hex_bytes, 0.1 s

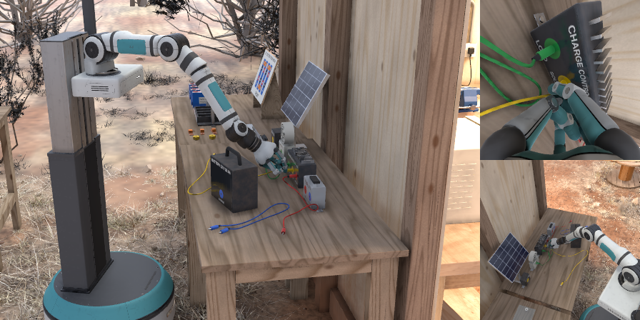R 174 846 2291, 76 64 9, 30 -23 -92, 32, tips 0 32 91, -6 -12 141, -11 6 142, -16 22 108, 18 6 106. Base. Camera 897, 0 33 94, 100 1 0

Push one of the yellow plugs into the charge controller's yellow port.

7CE7F07E2800800800D3B800800800800800800800800800800800800800800800800800800
